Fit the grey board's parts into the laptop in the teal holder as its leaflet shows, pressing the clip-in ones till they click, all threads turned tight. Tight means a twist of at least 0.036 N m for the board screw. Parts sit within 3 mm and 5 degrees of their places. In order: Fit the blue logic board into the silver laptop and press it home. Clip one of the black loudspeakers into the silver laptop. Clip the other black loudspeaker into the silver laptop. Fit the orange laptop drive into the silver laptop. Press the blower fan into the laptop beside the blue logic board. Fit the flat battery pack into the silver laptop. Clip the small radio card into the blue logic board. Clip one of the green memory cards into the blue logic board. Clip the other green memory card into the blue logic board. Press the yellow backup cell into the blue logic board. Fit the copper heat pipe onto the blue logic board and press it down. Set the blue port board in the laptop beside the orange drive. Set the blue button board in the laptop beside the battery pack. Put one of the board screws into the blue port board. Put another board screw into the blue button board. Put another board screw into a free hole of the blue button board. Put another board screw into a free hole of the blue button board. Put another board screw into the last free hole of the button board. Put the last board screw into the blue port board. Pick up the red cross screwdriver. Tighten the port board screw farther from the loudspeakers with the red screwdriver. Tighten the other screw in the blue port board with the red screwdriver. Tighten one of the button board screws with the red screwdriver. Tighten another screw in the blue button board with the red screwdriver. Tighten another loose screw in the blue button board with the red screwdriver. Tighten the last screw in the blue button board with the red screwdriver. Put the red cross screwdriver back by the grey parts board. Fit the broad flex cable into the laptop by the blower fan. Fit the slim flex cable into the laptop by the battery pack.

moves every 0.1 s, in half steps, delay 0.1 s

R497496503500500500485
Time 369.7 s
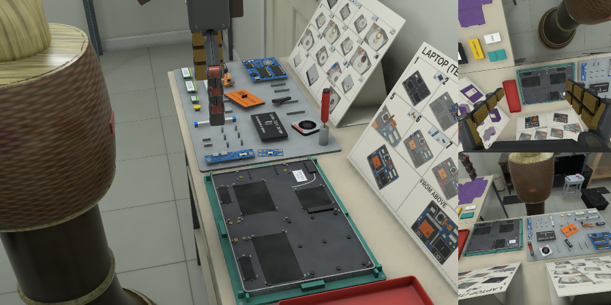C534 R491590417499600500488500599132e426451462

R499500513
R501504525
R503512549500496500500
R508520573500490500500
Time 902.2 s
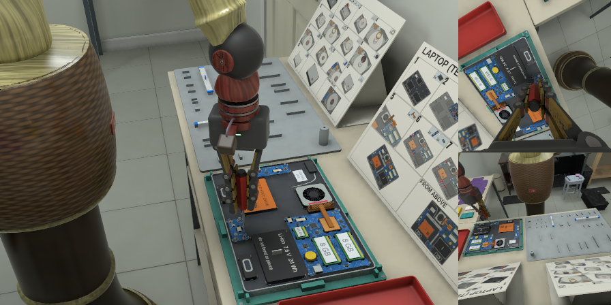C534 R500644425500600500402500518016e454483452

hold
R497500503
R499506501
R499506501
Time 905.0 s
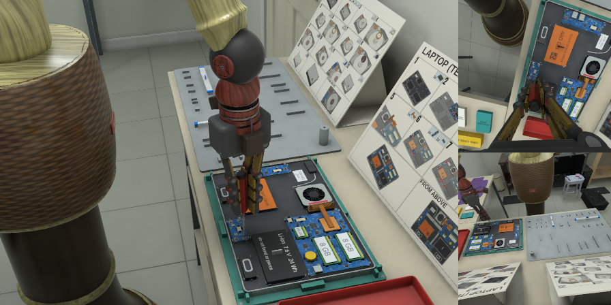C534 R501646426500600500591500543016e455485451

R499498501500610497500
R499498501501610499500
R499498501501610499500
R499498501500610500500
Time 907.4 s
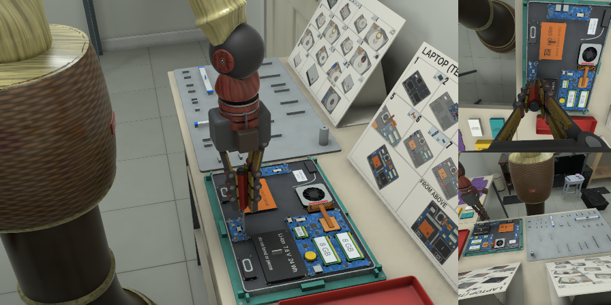C534 R500644426500600500592500539016e454483452

R496496502500392500500
R497496500500390500500
R497496500499390499500
R497496500499390499500
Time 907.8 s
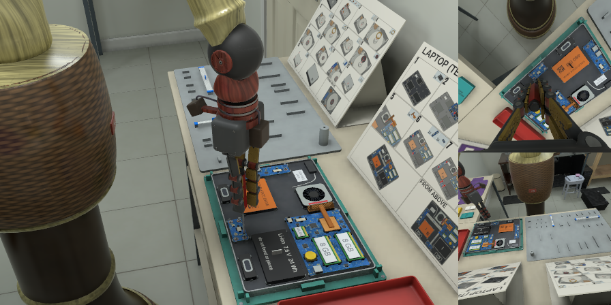C534 R500644426500600500537500593016e454483452

R499496501497390500500
R499496501499390501500
R499496501499390501500
R497496500500392500500
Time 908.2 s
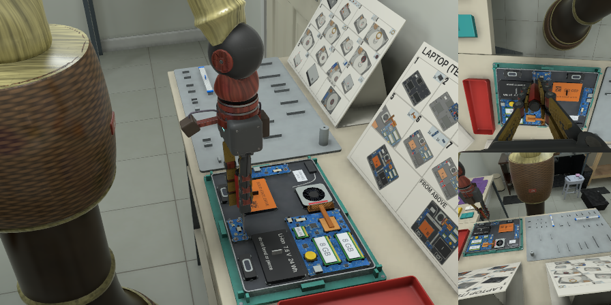C534 R500644426500600500461500592016e454483452

R497498500499392499500
R497496500499390499500
R499496501500394500500
R499496501500430500500
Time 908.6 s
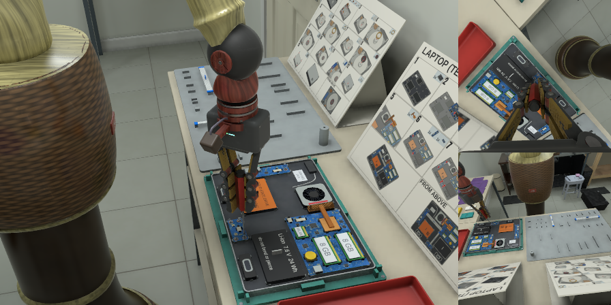C534 R500644425500600500407500537016e454483452

R499498501500472500500
hold
hold
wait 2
R497496503500498500500
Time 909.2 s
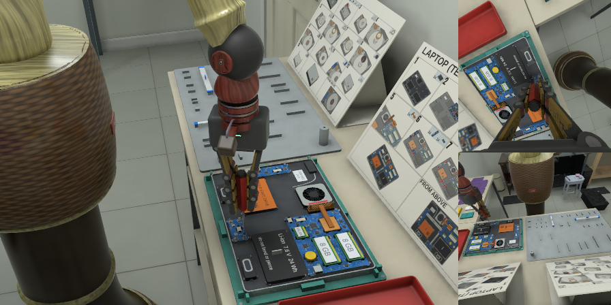C534 R500644425500600500401500517016e454483452

hold
hold
R497500500
R497504500
R497504503
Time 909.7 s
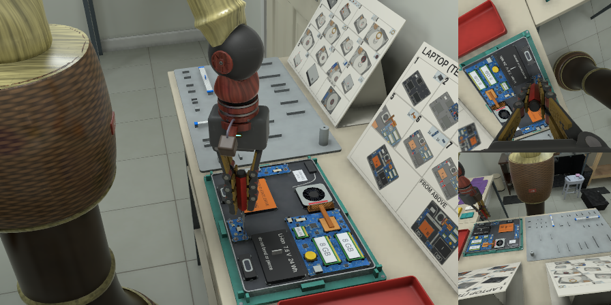C534 R500644425500600500401500516016e454483452

R499502501
hold
R499498499
R499498501
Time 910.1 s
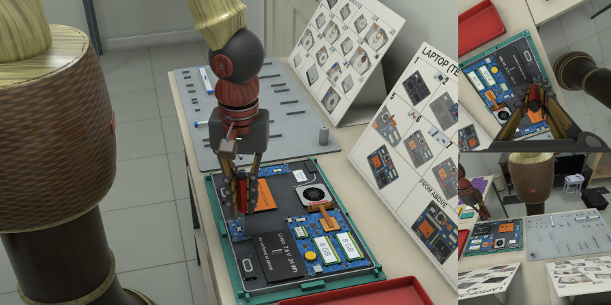C534 R500645425500600500401500516016e454484451

R499496504
R497496506499500499500
R494496503
R496498502
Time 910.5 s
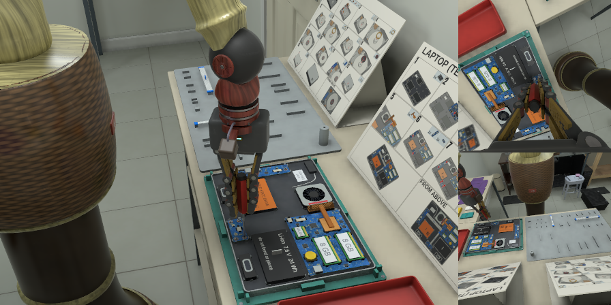C534 R500645425500600499401500516016e455484451

R499498501501508501500
R499498501501544501500
R497498503500584500500
R497498503501606499500
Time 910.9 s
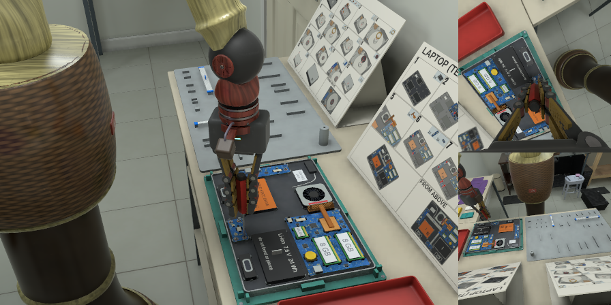C534 R500646425500600500404500528016e455484451

R497496503501608499500
R497496503501608499500
R497496503501610499500
R497496503503610500500
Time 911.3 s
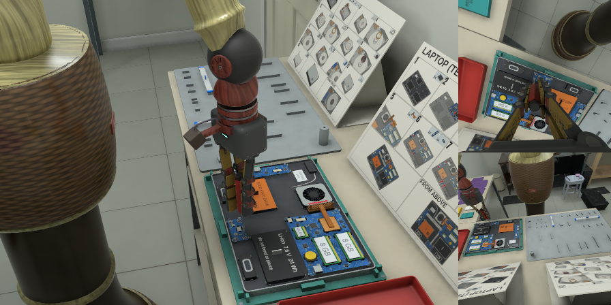C534 R500646425500600499450501587016e455484451

R499496501503610500500
R497496503503610500500
R497496503501606499500
R497496503500478500500
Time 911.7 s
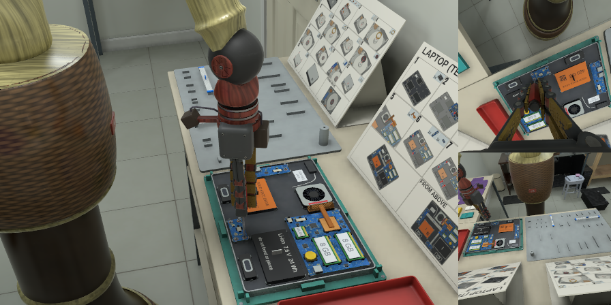C534 R500646426500600500526500597016e455484451

hold
hold
hold
hold
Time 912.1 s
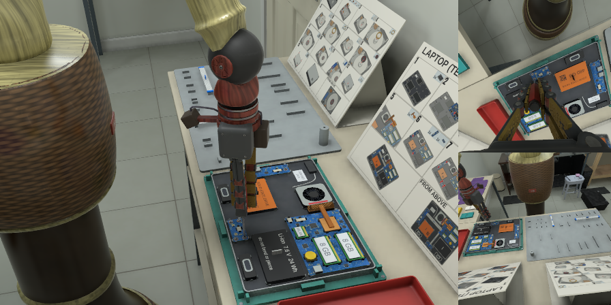C534 R500646426500600500516500599016e455484451

R497482503
R500468508
R515454528501498499500
R528458554500496500500
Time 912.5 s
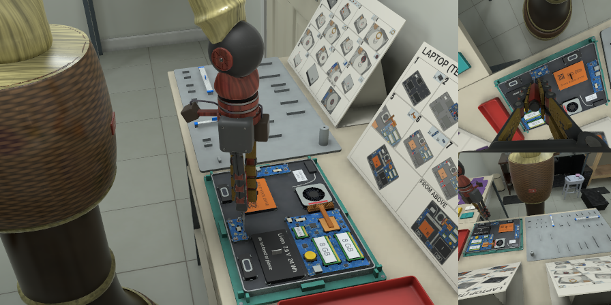C534 R501642427500600500516500599016e453482452

R546466582499492501500
R558474602499488501500
R565482611500486500500
R564486613503484500500
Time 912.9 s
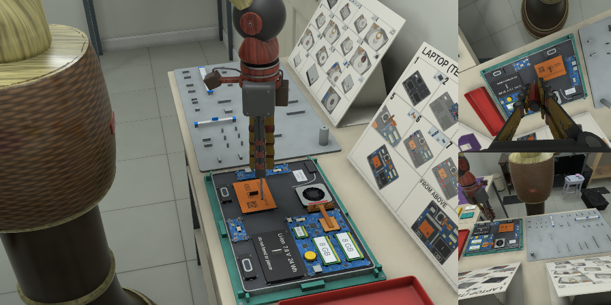C534 R511636444499600499510502600016e456479463

R563490614503482500500
R563490614503482500500
R565490614500482500500
R565492614500482500500
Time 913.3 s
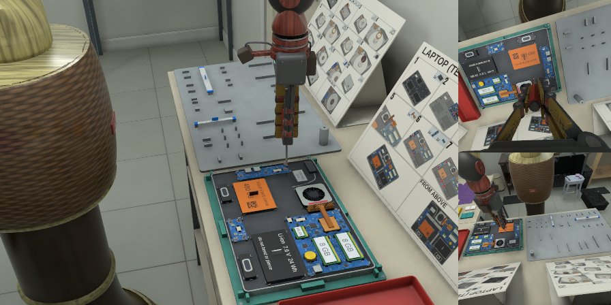C534 R525634467498600499498501600016e462480476

R564492613501480501500
R563492611503482500500
R558492602501486499500
R551494589501488499500
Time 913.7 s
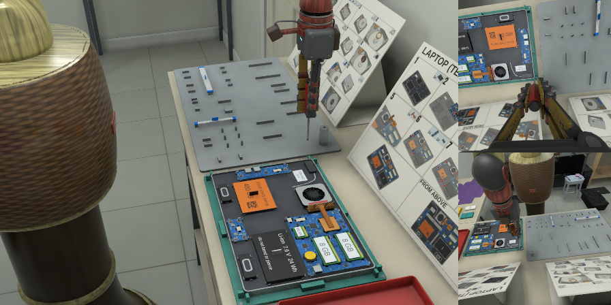C534 R539633490498600498485502599016e469484489

R540496571503492500500
R533496556503494500500
R524498539501496499500
R516500526
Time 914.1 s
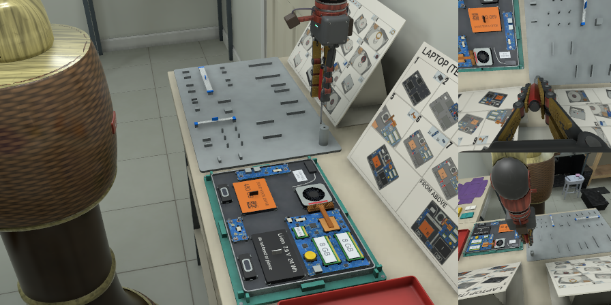C534 R547633505497600498479502598016e473489498

R506502514
R502504504
R499504499
hold
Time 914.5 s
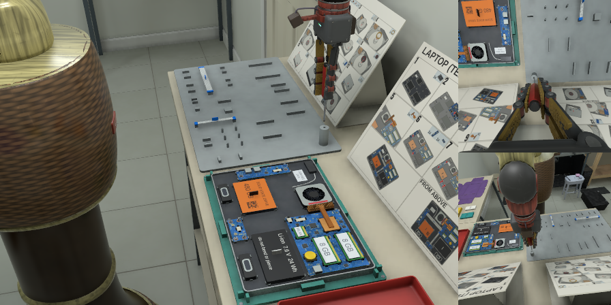C534 R549635508498600498479502598016e474491500

R497498497
hold
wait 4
R500496494
R498496493
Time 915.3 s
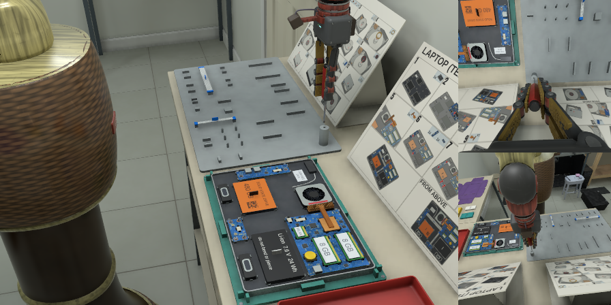C534 R549635508498600498479502598016e475491500

hold
hold
hold
hold
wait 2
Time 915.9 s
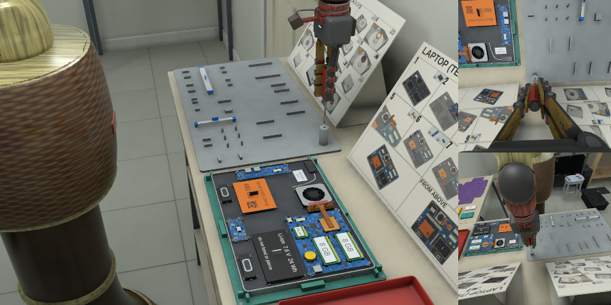C534 R549635507498600498479502598016e475491500

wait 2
R499502499
R501506499501498501500
R501508499
R501506499
R497506497
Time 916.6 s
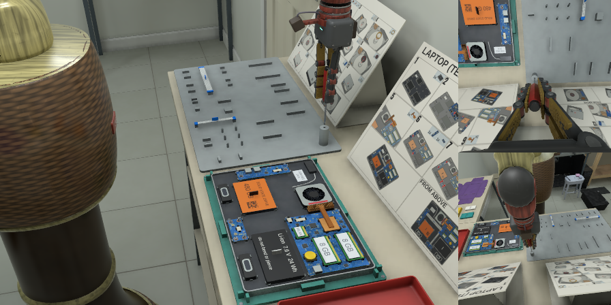C534 R550636507497600498478501597016e476493500

R496504499
R497504497
R499506499
R499508499
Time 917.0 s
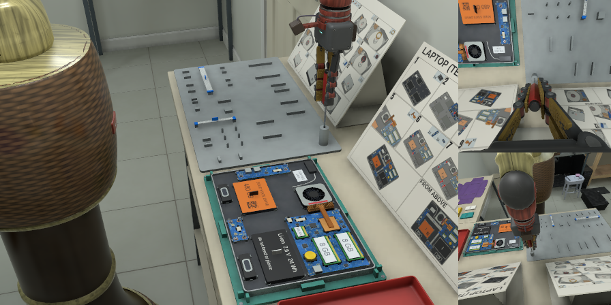C534 R549638507497600498478501597016e476494500

R499506499
R497502497500500500500
hold
hold
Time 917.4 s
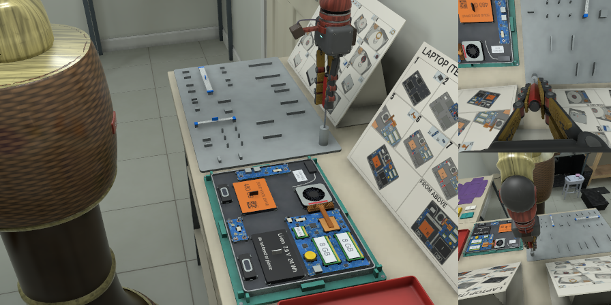C534 R550640507497600498478501597016e477495500

hold
R499504499
R499512499
R499520499
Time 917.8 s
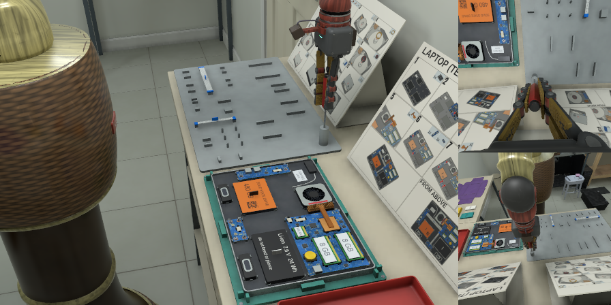C534 R549641507497600498478501597016e477495500

R499522499
R497522497
R497518497
R497514497
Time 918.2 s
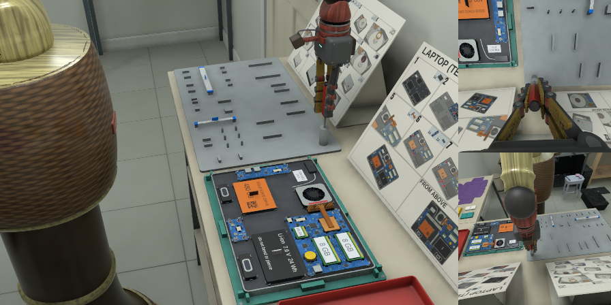C534 R550646507497600498478501597016e479499500

R499512499
R500508497
R499504499
hold
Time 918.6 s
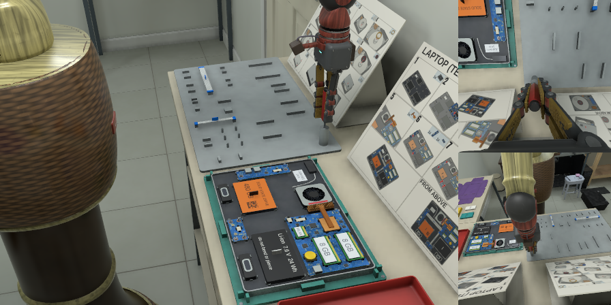C534 R550649507497600498478501597016e480501500

hold
hold
R497496497500500500516
hold
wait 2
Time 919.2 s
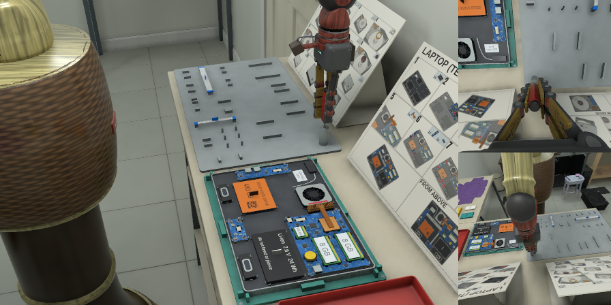C534 R549649507497600498478501597016e480501500

hold
hold
hold
hold
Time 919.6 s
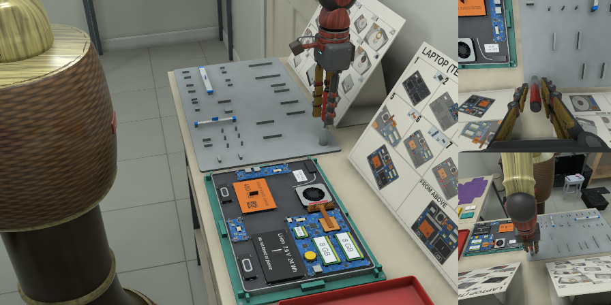C534 R549649507497600498478501597032e480501500

hold
hold
R499482499
R499462499
R499432499
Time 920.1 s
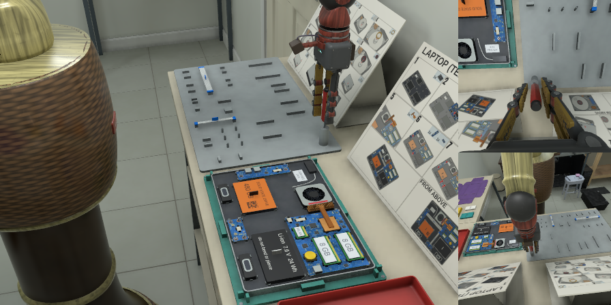C534 R550648507497600498478501597032e480501500

R494412500
R485402513500496500500
R468410531501488501500
R442450561501478501500
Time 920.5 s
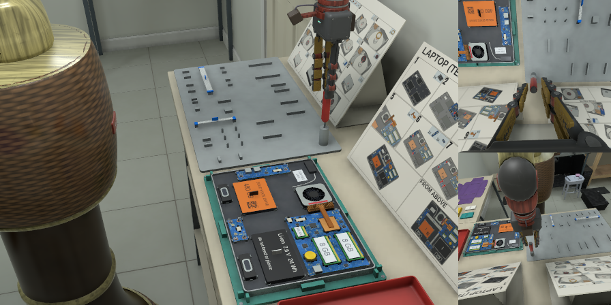C534 R548630509498600498476501597032e474490500

R425494586501466501482
R412524599500458503500
R414530597501452501500
R415530593501448501500
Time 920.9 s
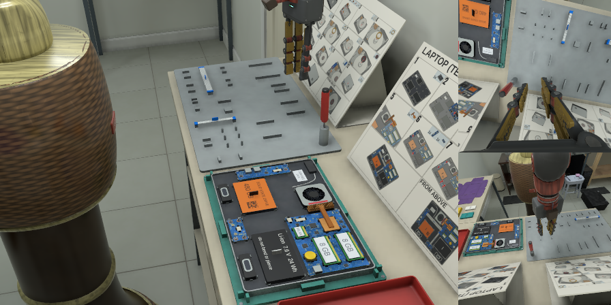C534 R533629527498600498452501588031e465482509

R416530589503446500500
R419528589503444500500
R418530587501444501500
R419530589501442501500
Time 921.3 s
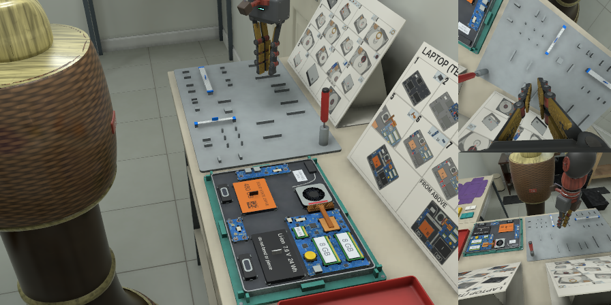C534 R516636546499600498422500563014e459482520

R418530590504442501500
R418528590504444501500
R418528590503446500500
R418530590501446501500
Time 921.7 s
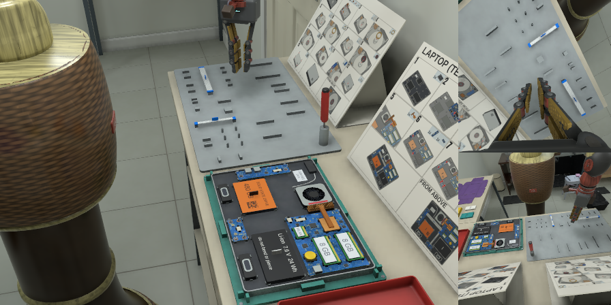C534 R500643565499600498404500527014e453484533

R416532591501448501500
R422530588504456501500
R427530580504464501500
R441526565503472500500
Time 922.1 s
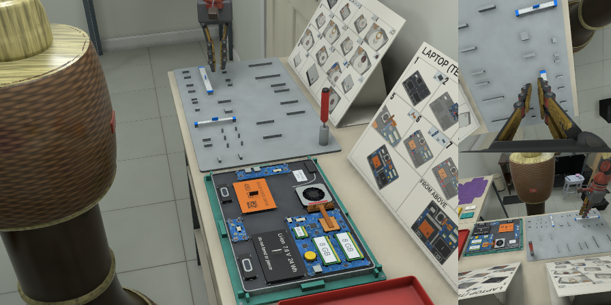C534 R484650584499600498400499493014e446488546

R452524551501480501500
R467518535501488501500
R477518522501492501500
R486512512
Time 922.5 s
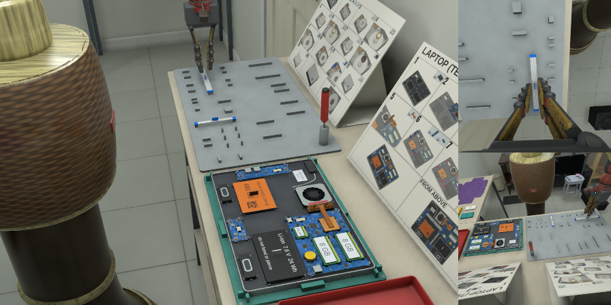C534 R475655594499600497402499480014e442493555

R494510503
R499504499
R497502497
hold
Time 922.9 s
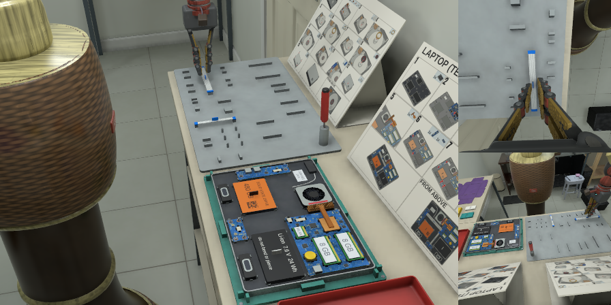C534 R474657595499600498402499478014e442495557

hold
hold
R500496497
hold
hold
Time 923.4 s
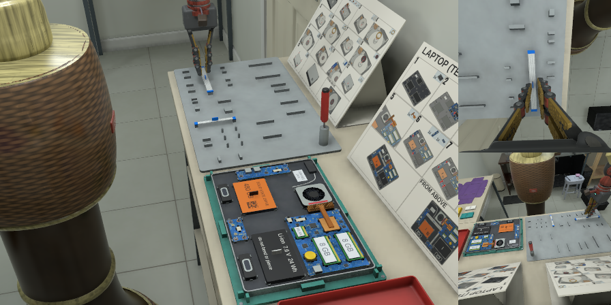C534 R474658595499600498402499479014e442495557

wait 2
R500502500
R501508501501500499500
R503514500
R503518500503500497500
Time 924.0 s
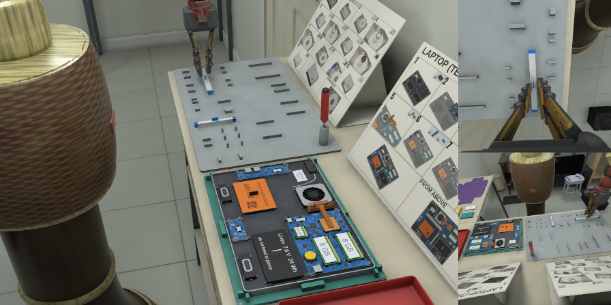C534 R474659596499600498402499479014e442497557

R501516499
R499510499
R499502499
R499500499
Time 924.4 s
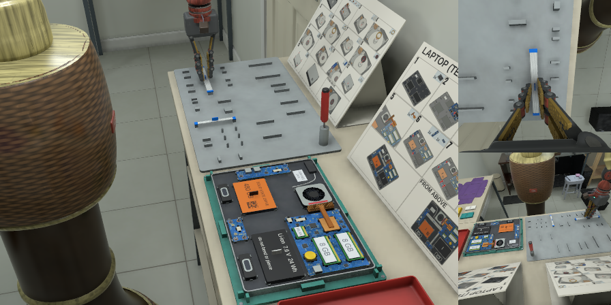C534 R475663596500600499402500479014e443499558

hold
R499498499
R497498497501500501486
hold
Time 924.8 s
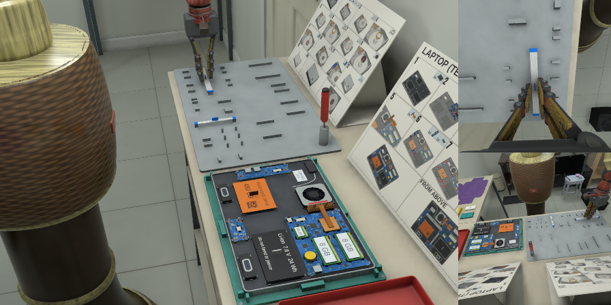C534 R475663596500600499402500479014e443500558

hold
hold
hold
hold
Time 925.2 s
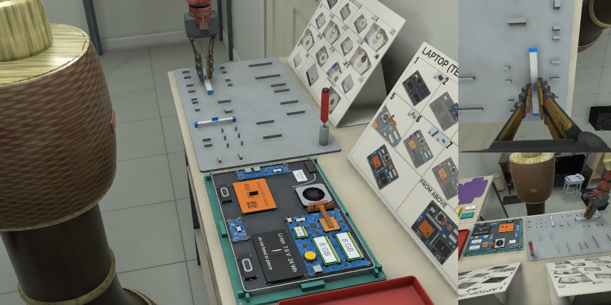C534 R475663596500600500402500479009e443500558

hold
hold
hold
hold
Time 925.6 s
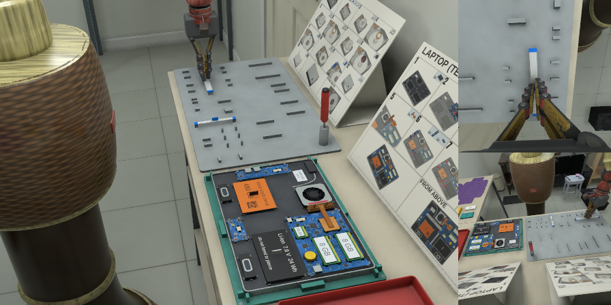C534 R475663596500600500402500479001e443500558

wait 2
R500480497
R501464493
R508452471
R515454443
